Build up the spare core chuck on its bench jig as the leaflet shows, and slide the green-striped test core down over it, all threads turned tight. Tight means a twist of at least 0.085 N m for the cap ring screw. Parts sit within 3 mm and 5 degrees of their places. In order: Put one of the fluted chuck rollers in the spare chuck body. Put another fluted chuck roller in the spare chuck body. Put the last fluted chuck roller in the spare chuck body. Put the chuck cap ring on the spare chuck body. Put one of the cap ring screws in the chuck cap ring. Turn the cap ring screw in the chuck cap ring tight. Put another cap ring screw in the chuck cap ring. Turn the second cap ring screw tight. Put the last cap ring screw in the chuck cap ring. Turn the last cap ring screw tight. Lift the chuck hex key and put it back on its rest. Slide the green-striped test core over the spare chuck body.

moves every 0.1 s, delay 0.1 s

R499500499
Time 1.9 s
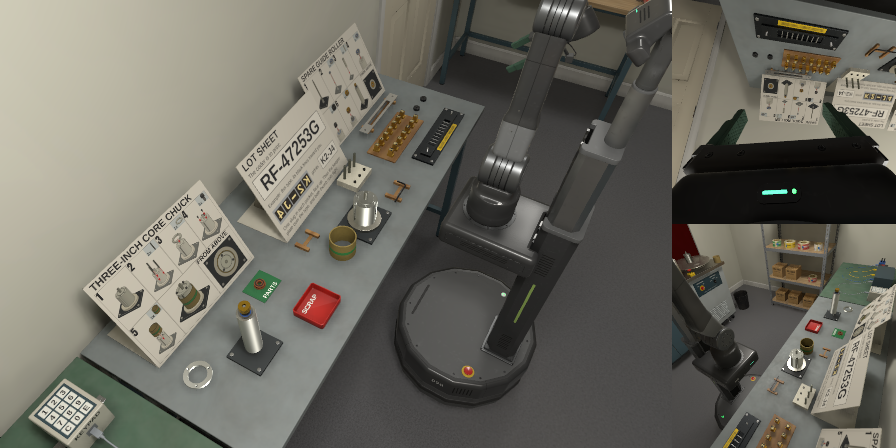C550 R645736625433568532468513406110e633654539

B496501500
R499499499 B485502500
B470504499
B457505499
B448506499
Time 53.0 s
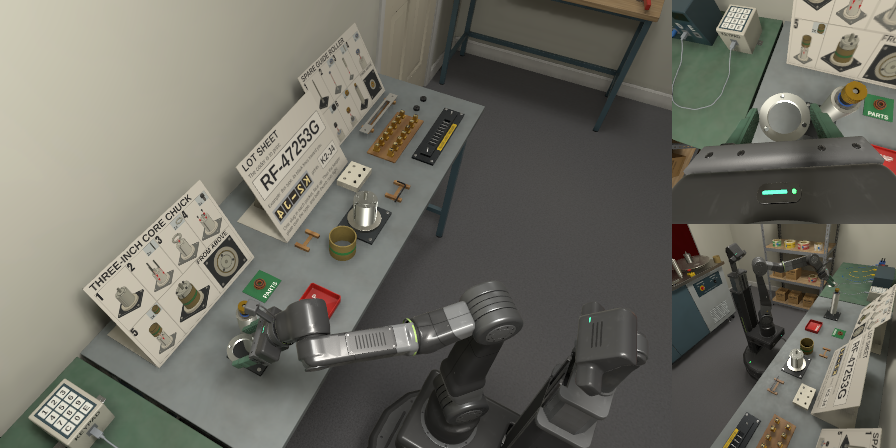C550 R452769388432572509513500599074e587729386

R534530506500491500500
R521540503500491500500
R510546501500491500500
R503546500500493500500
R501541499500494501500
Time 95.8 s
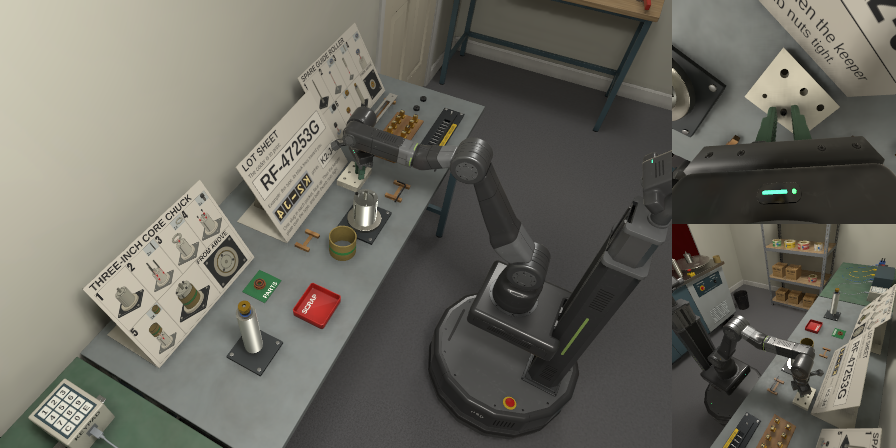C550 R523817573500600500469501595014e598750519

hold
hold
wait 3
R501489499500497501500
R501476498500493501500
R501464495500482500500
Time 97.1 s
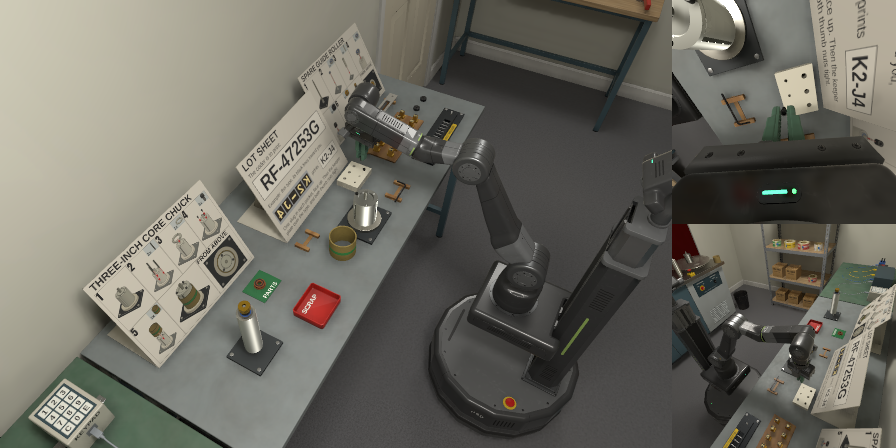C550 R524788566500600500414500550009e599748515

R503470464500455500500
R503480458500454500500
R503488454500456500500
R503494452500459500500
R504498451500461500500
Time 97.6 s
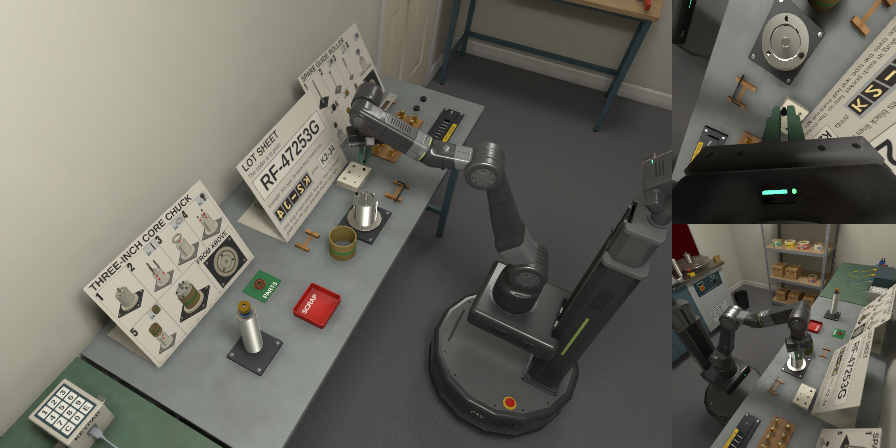C550 R524778543500600500405500468009e605742504

R504500451499461500500
R503503454499459500500
R503508459500459500500
R503518471500464501500
R502527484499471500500
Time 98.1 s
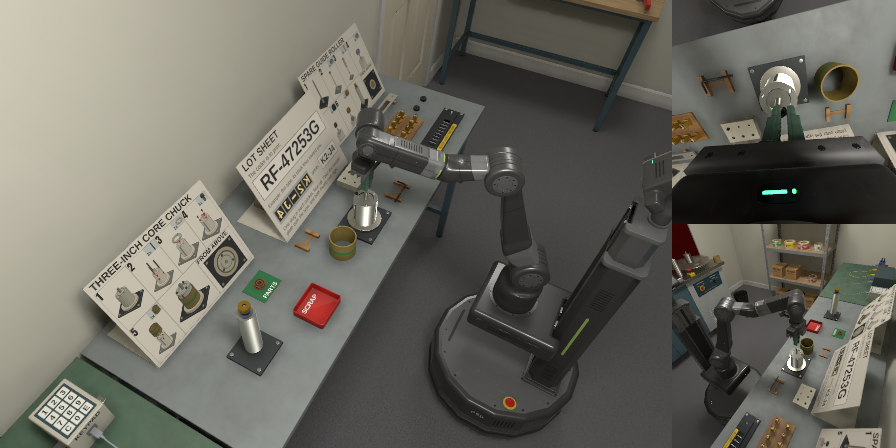C550 R525782520500600501452501412009e613738495

R501525494499482500500
R501517498500493500500
R502507500
hold
R501499500500500501500
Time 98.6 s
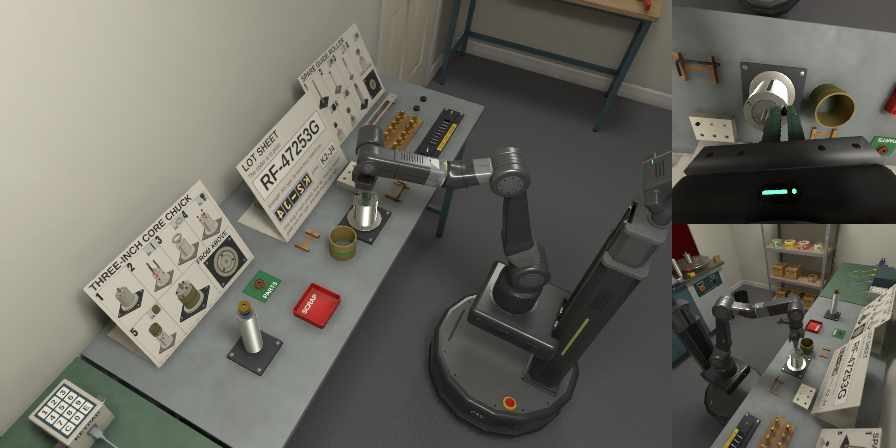C550 R525791518501600500468500405009e614737494

R501499500
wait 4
R501499501
hold
hold
hold
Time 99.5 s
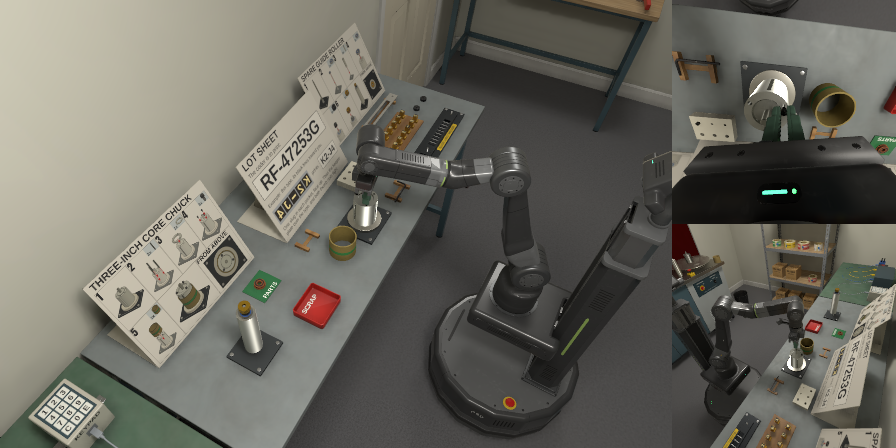C550 R525790518500600500468500405009e615737494

hold
R501501499
R501502499
R502503500
R502504500
R501504500
R501503500
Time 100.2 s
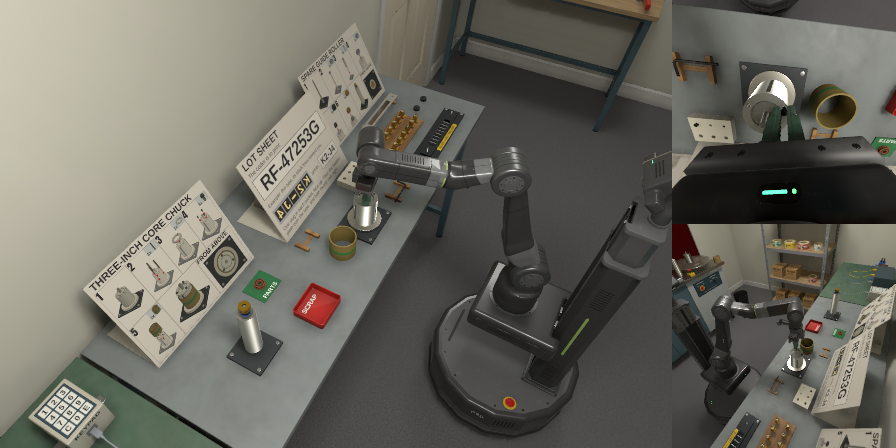C550 R525792518500600500468500405009e615737494

R501503500
R501502500
hold
hold
R502500500499525500500
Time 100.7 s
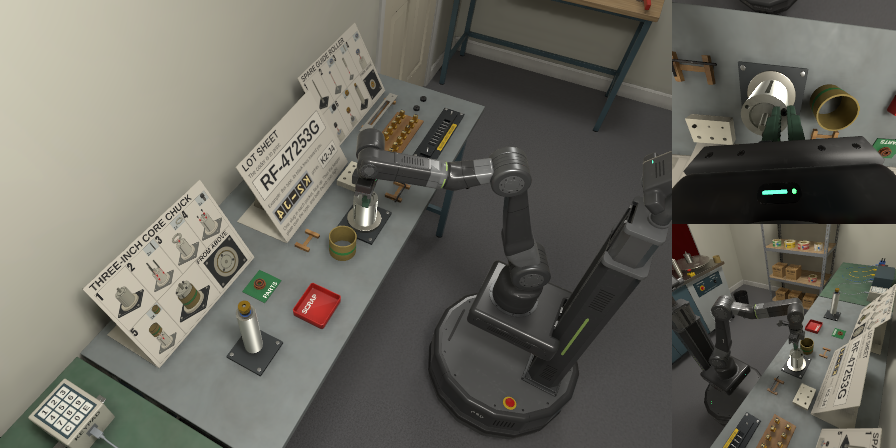C550 R525794518500600500468500405009e615737494

R502500500499550500500
R502500500500557500500
R502500500500558499500
R502500500500558499500
R502500500500558500500
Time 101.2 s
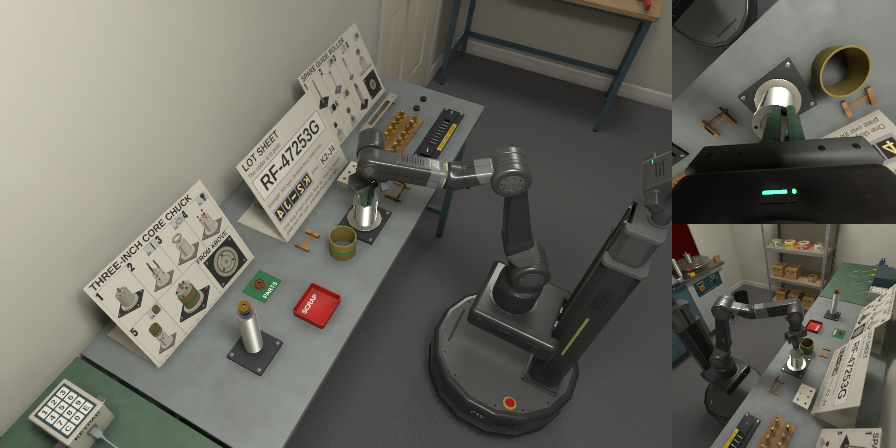C550 R525794518500600500405500470009e615737494

R502500500500558500500
R502500500500558499500
R502500500500558499500
R502500500500558500500
R502500500500558500500
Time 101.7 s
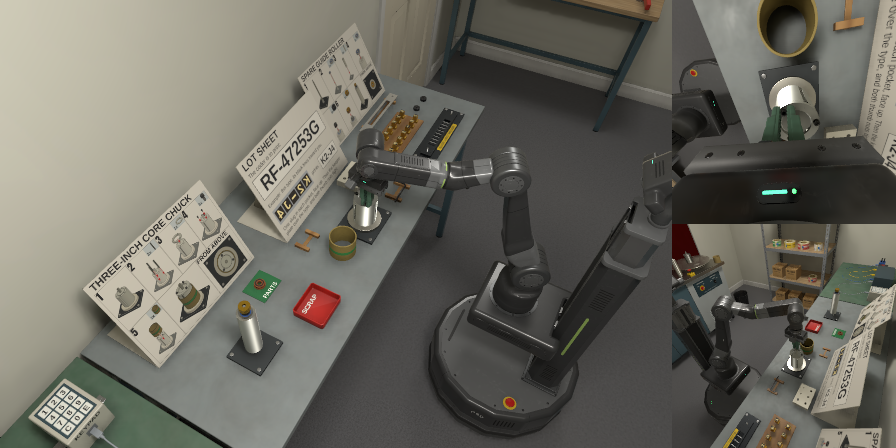C550 R525794518500600500431500572009e615737494

R502500500500558500500
R502500500500558500500
R501500500499557500500
R502500500499557500500
R502500500500558500500
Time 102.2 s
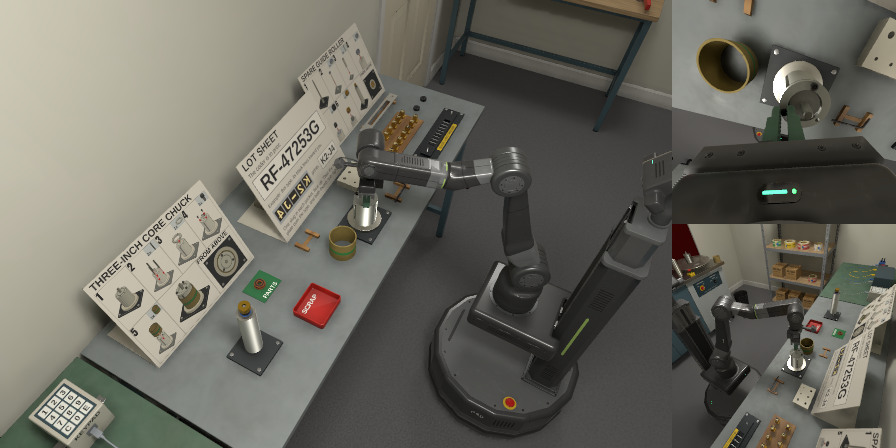C550 R525794518500600500534500594009e615737494

R502500500500558500500
R502500500500558500500
R502500500500558500500
R502500500500558500500
R502500500499558500500
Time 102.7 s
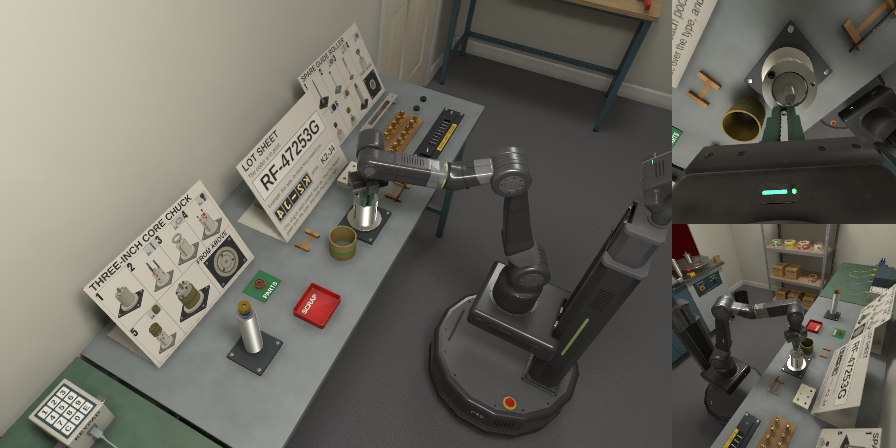C550 R525794518500600500599500511009e615737494

R502500500499558500500
R502500500500558500500
R502500500500558499500
R502500500500558499500
R502500500500554500510
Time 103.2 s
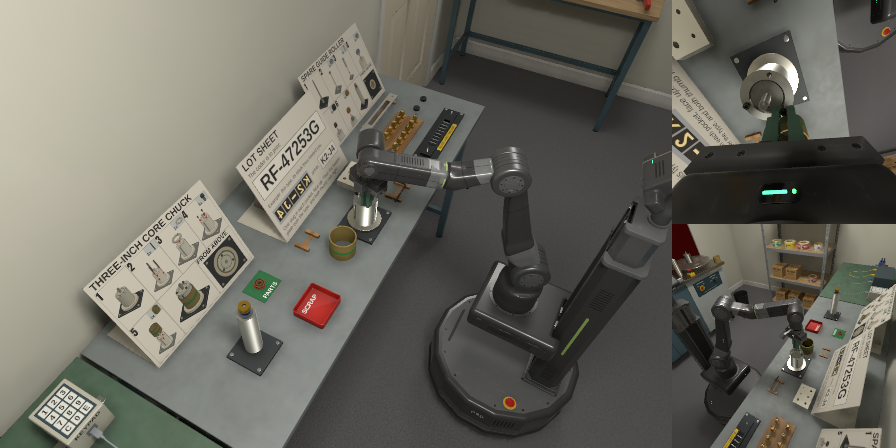C550 R525794518500600500553500415009e615737494

R502500500500533500504
R502500500500511500500
hold
hold
hold
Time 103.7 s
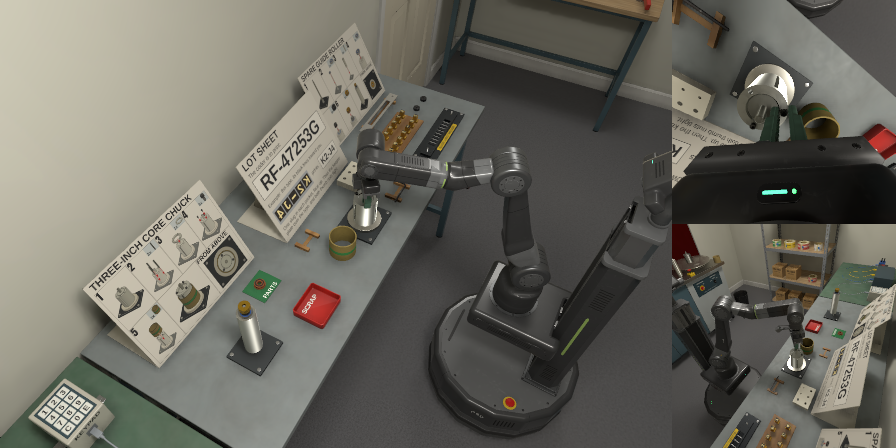C550 R525794518500600500515500401013e615737494

R501499500500496500500
R501499500500475500500
R501499500500453500500
R501499500500444500500
R501500500500442500500
